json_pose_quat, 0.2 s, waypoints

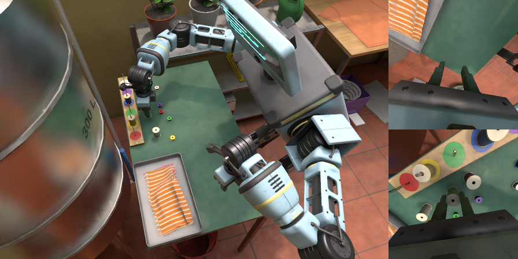R 583 -183 53, 0 0 -100, -24 -97 1, 29. L 380 272 164, 0 0 -100, -93 -36 0, 40. Base. Camera 588 579 983, -15 -54 -82, -96 27 0
{"right": {"position": [0.583, -0.183, 0.053], "rotation": [0.003, 0.992, -0.122, -0.002], "gripper": 0.029}, "left": {"position": [0.380, 0.272, 0.164], "rotation": [0.000, -0.825, 0.564, 0.002], "gripper": 0.040}, "base": [0.000, 0.000, 0.000]}

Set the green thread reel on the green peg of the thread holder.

{"right": {"position": [0.585, -0.183, 0.084], "gripper": 0.027}}
